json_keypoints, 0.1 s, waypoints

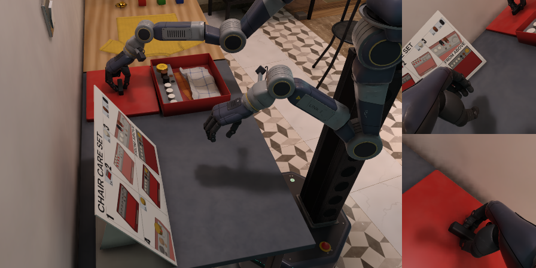R 682 -308 811, 0 1 -100, 100 1 0, 16, tips 15 28 125, 24 59 126, 6 59 126, -10 40 66, -21 39 60. L 399 108 911, 11 -2 -99, -97 20 -11, 30, tips 15 -24 124, 21 -69 125, 4 -69 126, -13 -70 122, -27 -72 109. Base. Camera 631 851 1633, -16 -71 -69, -98 20 3
{"right": {"points": [681.5, -308.6, 931.4, 663.8, -308.0, 811.4, 700.1, -307.5, 811.5], "thumb": [14.7, 28.0, 124.9], "index": [23.8, 59.2, 126.0], "middle": [6.2, 59.4, 125.9], "ring": [-9.7, 39.9, 66.0], "little": [-21.4, 39.0, 59.5]}, "left": {"points": [386.4, 110.4, 1030.1, 374.8, 112.6, 908.2, 423.3, 102.8, 913.5], "thumb": [15.2, -24.5, 124.1], "index": [21.1, -69.3, 125.2], "middle": [4.1, -69.2, 125.7], "ring": [-12.6, -70.2, 122.1], "little": [-27.4, -71.6, 108.8]}, "base": [0.0, 0.0, 0.000]}

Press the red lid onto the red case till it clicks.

{"right": {"points": [681.7, -308.3, 930.3, 671.8, -307.6, 810.3, 691.9, -307.4, 810.3], "thumb": [15.7, 37.0, 122.9], "index": [23.8, 57.2, 124.9], "middle": [6.1, 57.4, 124.9], "ring": [-9.7, 40.0, 65.8], "little": [-21.2, 39.0, 59.5]}, "left": {"points": [387.5, 110.6, 1030.0, 374.5, 113.3, 908.0, 424.1, 102.9, 913.1], "thumb": [15.0, -23.4, 124.7], "index": [20.6, -69.7, 125.7], "ring": [-12.6, -70.3, 122.1], "little": [-27.3, -71.7, 108.8]}, "base": [-0.3, 0.2, 0.000]}
